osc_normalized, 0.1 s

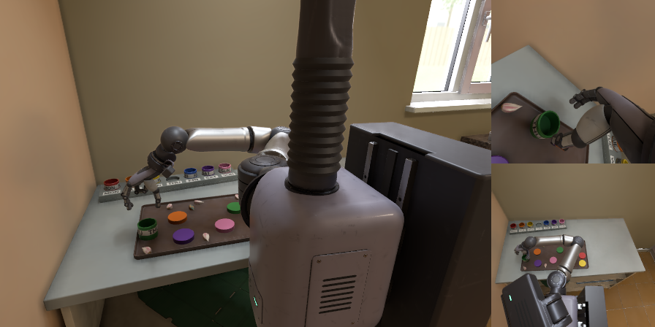R 345 -388 102, 0 0 -100, 99 -14 0, 60, tips 12 2 104, 20 75 105, 6 76 105, -8 34 55. Base. Camera 193 301 461, -17 -92 -35, -98 18 0

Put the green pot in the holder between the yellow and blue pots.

[0.000, 0.000, -0.043, 0.000, 0.000, 0.000, -0.50, 0.000, 0.000, 0.000, 0.000, 0.000, 0.000, 0.000, 0.000, 0.000, 0.000, 0.000, 0.000, 0.000, 0.000, 0.000]
